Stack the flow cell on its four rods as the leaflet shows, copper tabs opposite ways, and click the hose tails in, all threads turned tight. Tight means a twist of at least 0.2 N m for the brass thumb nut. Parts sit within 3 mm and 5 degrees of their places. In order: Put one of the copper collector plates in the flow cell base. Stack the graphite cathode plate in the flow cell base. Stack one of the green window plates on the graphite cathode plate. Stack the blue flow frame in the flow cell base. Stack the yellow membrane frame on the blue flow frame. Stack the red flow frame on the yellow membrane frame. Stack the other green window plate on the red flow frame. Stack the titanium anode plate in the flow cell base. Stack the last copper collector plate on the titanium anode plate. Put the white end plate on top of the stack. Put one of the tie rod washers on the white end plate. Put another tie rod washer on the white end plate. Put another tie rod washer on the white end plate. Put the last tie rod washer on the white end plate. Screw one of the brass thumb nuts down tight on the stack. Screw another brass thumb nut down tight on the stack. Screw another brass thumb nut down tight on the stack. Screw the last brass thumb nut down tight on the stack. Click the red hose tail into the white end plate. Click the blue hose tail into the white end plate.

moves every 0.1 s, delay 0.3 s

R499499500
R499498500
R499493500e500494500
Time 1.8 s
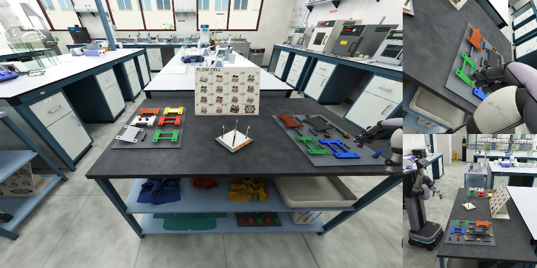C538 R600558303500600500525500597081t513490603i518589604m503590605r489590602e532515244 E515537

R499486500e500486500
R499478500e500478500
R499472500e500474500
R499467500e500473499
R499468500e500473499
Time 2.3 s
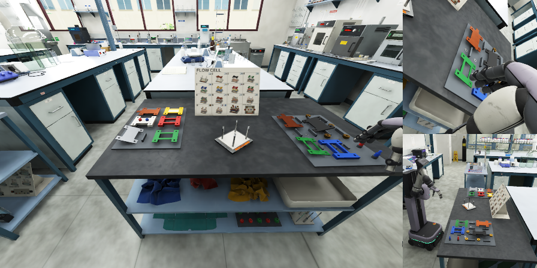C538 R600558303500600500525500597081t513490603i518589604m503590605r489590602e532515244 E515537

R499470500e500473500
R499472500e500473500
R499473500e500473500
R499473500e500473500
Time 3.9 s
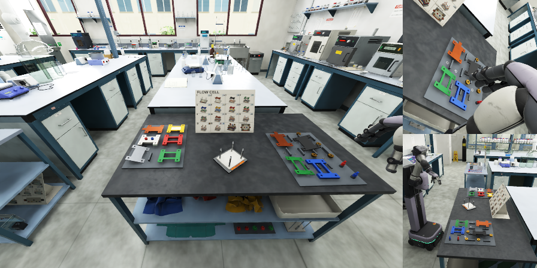C538 R600557303500600500525500597081t513490603i518589604m503590605r489590602e532515244 E515537

hold
hold
Rr500495501
Ri501500500m501500500r500472498
Ri502500500m502500500r501448478
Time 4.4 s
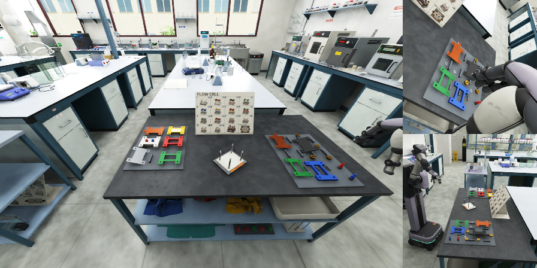C538 R600558303500600500525500597081t513490603i518589604m503590605r489590602e532515244 E515537

Rr502452460
Rr501471457
Rr501492475
hold
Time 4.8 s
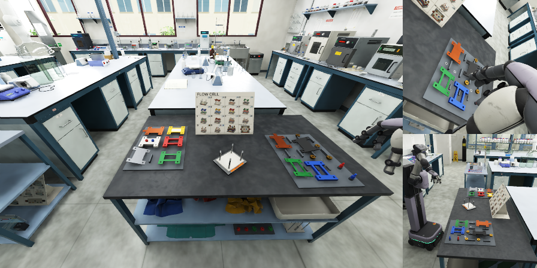C538 R600558303500600500525500597081t513490603i519589604m505590605r491550593e532515244 E515537

Rr500500495
R503502496500503500500t500507501i500490501m500493500
R513508489500509500500t500512501i500485501m500488500
R523514482500516500500t500512501m500488500r500500499
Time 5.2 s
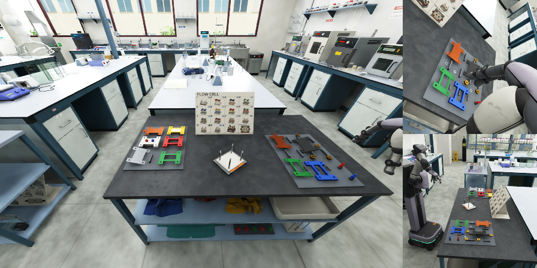C538 R600558303500600500525500597081t513489603i520589604m505590605r492534559e532515244 E515537

R528518479500520500500t500512500i500496500m500488500
R529519477500523500500t500505500i500496500m500495500
R527518477500524499500t500505500m500495500e499505512
R526517477500524499500t500508500i500495500e499506514
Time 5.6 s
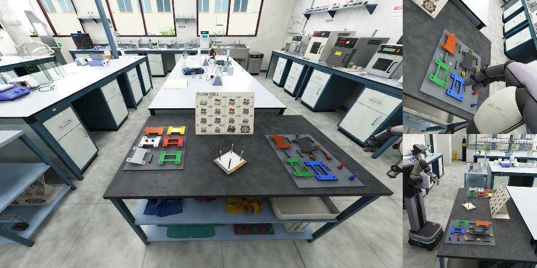C538 R605561299499600500536500593063t513501605i520575605m505578605r491534556e533515244 E515537

R526518475500524499500t500502500i500499500
R527519473499524500500t500507500i500497500m500497500r500500499
R528519471499524500500t500498500i500501500m500499500r501500500
R528519469499524500500r501500500
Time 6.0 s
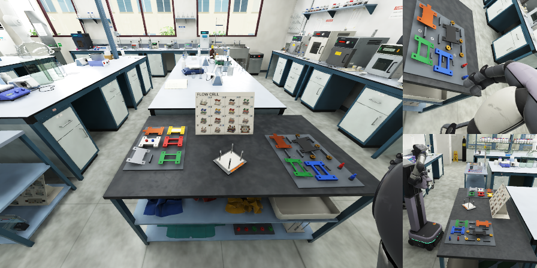C538 R615568292500600501560500580051t513509605i520571605m505572605r491534556e533516248 E515537

R527519469500524499500i500501500m500501500r500500501
R525520468500524499500
R525520467500524499500t500499500e512509515
R524520466500524500500e514510516
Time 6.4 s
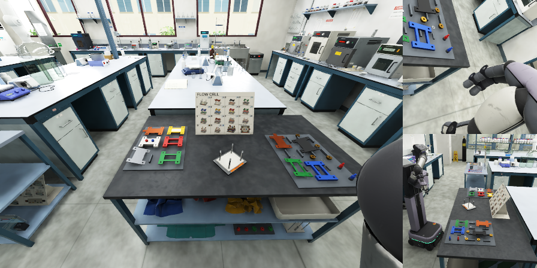C538 R625575282499600500580500561050t513509605i520572605m505571605r492534555e536518252 E515537

R523519465500523500500e516511516
R522519464500523500500e517511515
R521519463499524499500e519512515
R521519463499524499500e520513515
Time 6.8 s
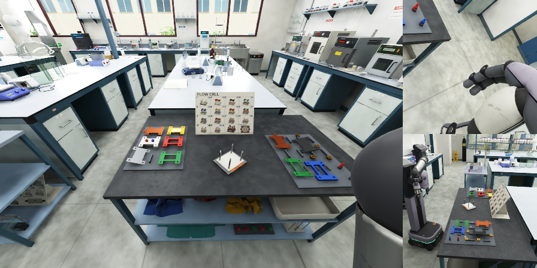C538 R633582271499600501593500536052t513508605i520572605m505572605r492534556e540521256 E515537

R520519462499524499500e521514515
R518519462500524500500
R517519461500524500500
R516519461500524500500
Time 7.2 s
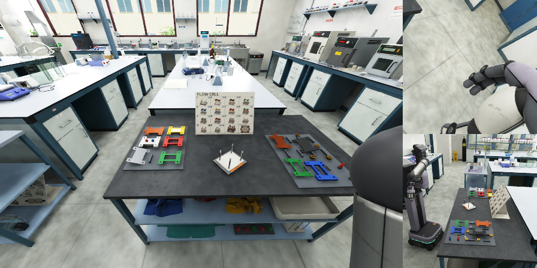C538 R641588259500600500600500510052t513507605i520572605m505572605r492534556e546524261 E515537

R515519461499524499500
R514519460499524499500
R513520460499524499500
R512520459500524500500
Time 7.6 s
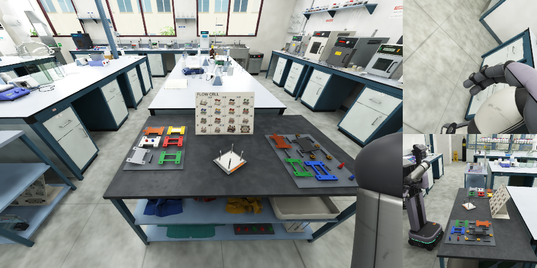C538 R647595246499600501598501482052t513507605i520572605m505572605r492534556e554529265 E515537

R511519459500524500500
R510519459500524500500e531528506
R508519459500524499500e530530505
R507519460500523499500
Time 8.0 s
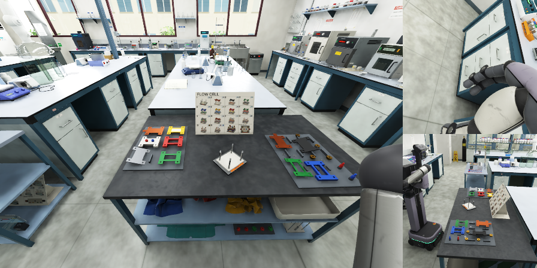C538 R652602232500600500589500455052t513507605i520572605m505572605r492534556e563536269 E515537

R506519460500523500500
R506519460499523500500
R505519460499524500500
R504519460499524499500
